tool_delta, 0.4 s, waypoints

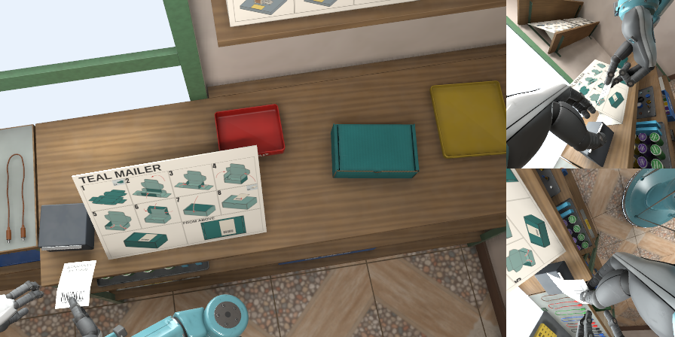R -398 1198 74, -55 17 82, 1 98 -20, 0, tips 15 38 125, 17 49 125, 6 45 66. L -501 1207 78, 28 91 32, -61 42 -67, 41, tips 15 -19 124, 21 -75 125, 4 -75 125. Base. Camera 2196, 0 95 31, 100 0 0

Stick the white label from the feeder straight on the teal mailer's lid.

R500501491500500500500t500506498i500498499m500499501 L500500500500500500501t500501500i500500500m500500500 B500500500
